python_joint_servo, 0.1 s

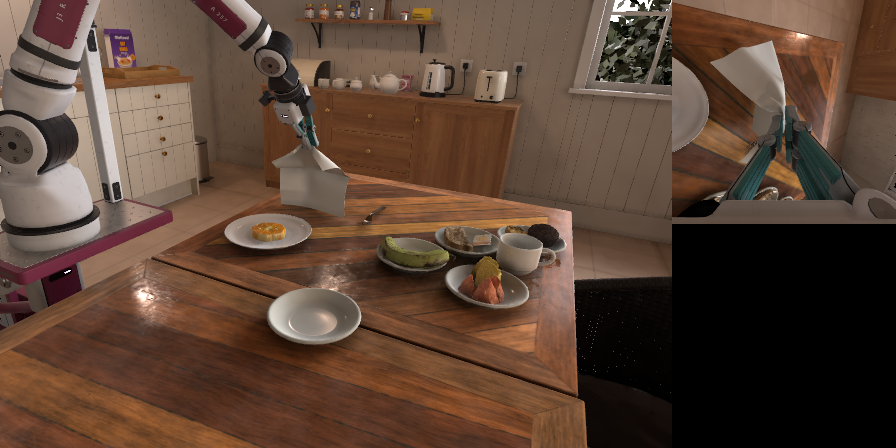R joints -28 20 20 111 37 29 15, 661 453 190, 0 56 -83, 0 83 56, 2. Torso joints 294. Camera 1187 -468 422, -40 83 -39, 90 44 4
arm.servo_j([-0.481, 0.355, 0.341, 1.946, 0.644, 0.508, 0.262])
arm.gripper.move(0.002)
torso.move(0.294)

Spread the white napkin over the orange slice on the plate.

arm.servo_j([-0.395, 0.327, 0.375, 2.015, 0.698, 0.511, 0.154])
arm.gripper.move(0.000)
